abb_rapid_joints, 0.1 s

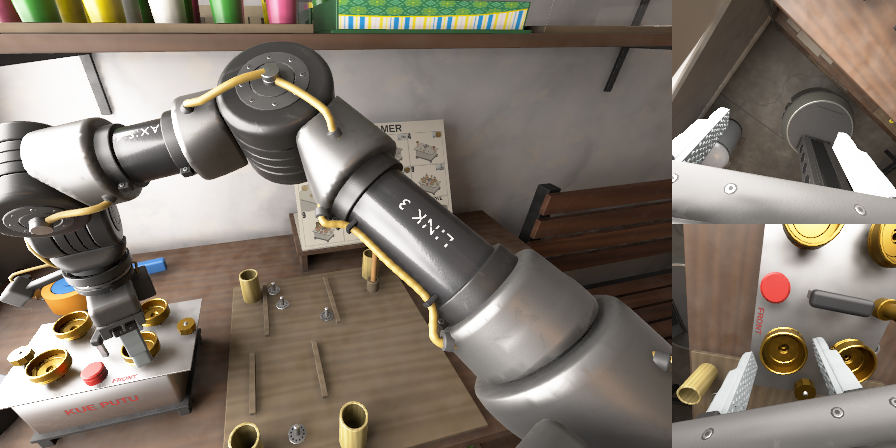R joints 118 -7 -113 76 -71 33 -100, 540 22 151, 0 0 -100, 100 6 0, 60. L joints -9 135 30 126 -72 44 155, 361 396 281, 0 0 -100, 10 -99 0, 110. Torso joints 603. Base. Head -34 32. Camera 125 -51 542, 70 -48 -53, -56 -83 0
T_ROB_R: MoveAbsJ [117.9,-7.5,-113.2,75.6,-70.6,33.5,-100.2], vmax, fine, tool0;
T_ROB_R: g_MoveTo 59.8;
T_ROB_L: MoveAbsJ [-9.0,134.6,30.0,125.8,-71.7,43.7,154.9], vmax, fine, tool0;
T_ROB_L: g_MoveTo 110.0;
Set_torso [603.3];
Set_base [0.0,0.0,0.0];
Set_head [-34.4,31.7];

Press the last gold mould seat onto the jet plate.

T_ROB_R: MoveAbsJ [119.2,-7.7,-113.0,74.9,-71.4,35.0,-101.0], vmax, fine, tool0;
T_ROB_L: MoveAbsJ [-9.0,134.6,30.0,125.7,-71.7,43.7,154.9], vmax, fine, tool0;
